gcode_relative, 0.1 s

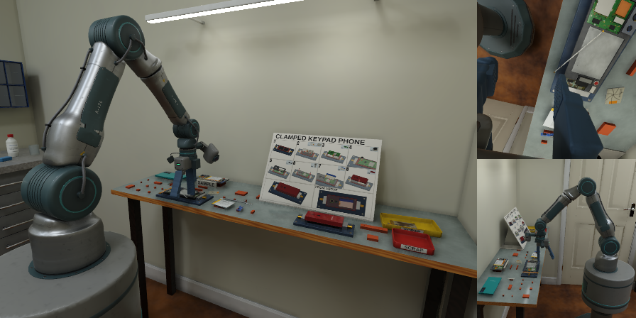R 491 -29 50, 0 -3 -100, 100 -1 0, 85. Base. Camera -332 -626 405, 88 42 -22, 43 -90 1

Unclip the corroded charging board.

G91 G1 X5.2 Y-1.4 Z0.5 A-0.5 B0.2 C0.0 S84.8
